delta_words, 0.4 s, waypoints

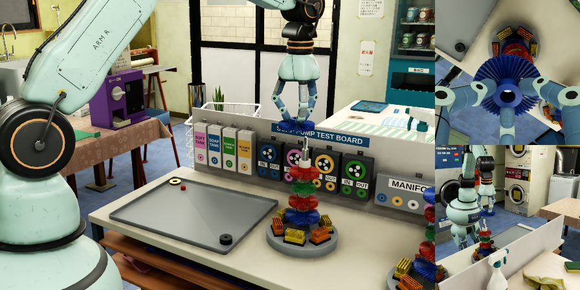R 181 286 1021, -1 100 0, 90 1 -43, 29, tips 0 -22 146, 20 11 145, -19 11 146. Base. Camera 1359, -1 33 95, 100 2 0

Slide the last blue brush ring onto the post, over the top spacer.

R right 22 down 4 near 14 tipaway 0 close 15t500505498i494497497m505497498 B500500500
